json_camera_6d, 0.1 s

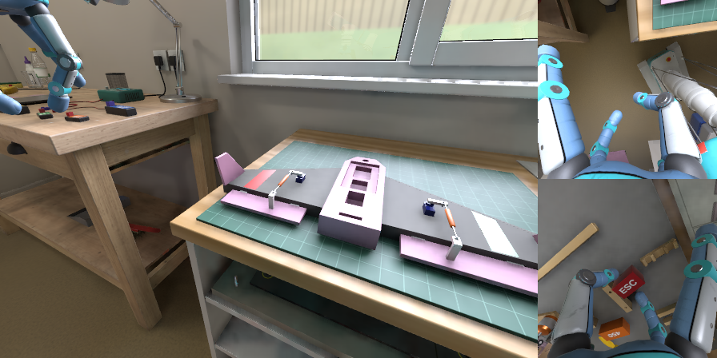R 679 82 269, 0 89 45, 96 13 -25, 37, tips 0 -25 123, 96 0 108, 0 25 123, -96 0 109. L -240 -79 230, 0 89 46, 98 -9 18, 26, tips 0 20 123, 96 0 108, 0 -19 123, -93 0 111. Base. Head 2 28. Camera 233, 0 -89 -46
{"right": {"position": [0.679, 0.082, 0.269], "rotation": [0.276, -0.433, 0.858, 0.961, 0.127, -0.245], "gripper": 0.037, "thumb": [0.000, -0.025, 0.123], "index": [0.096, 0.000, 0.108], "middle": [0.000, 0.025, 0.123], "ring": [-0.096, 0.000, 0.109]}, "left": {"position": [-0.240, -0.079, 0.230], "rotation": [-0.199, -0.453, 0.869, 0.980, -0.093, 0.176], "gripper": 0.026, "thumb": [0.000, 0.020, 0.123], "index": [0.096, 0.000, 0.108], "middle": [0.000, -0.019, 0.123], "ring": [-0.093, 0.000, 0.111]}, "base": [0.000, 0.000, 0.000], "head": [0.043, 0.481]}

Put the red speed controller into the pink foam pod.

{"right": {"position": [0.679, 0.082, 0.269], "rotation": [0.274, -0.434, 0.858, 0.962, 0.127, -0.243], "gripper": 0.026, "thumb": [0.000, -0.019, 0.123], "index": [0.096, 0.000, 0.108], "middle": [0.000, 0.020, 0.123], "ring": [-0.096, 0.000, 0.109]}, "left": {"position": [-0.240, -0.079, 0.229], "rotation": [-0.199, -0.454, 0.869, 0.980, -0.093, 0.176], "gripper": 0.026, "thumb": [0.000, 0.020, 0.123], "index": [0.096, 0.000, 0.108], "middle": [0.000, -0.020, 0.123], "ring": [-0.096, 0.000, 0.108]}, "base": [0.000, 0.000, 0.000], "head": [0.041, 0.481]}
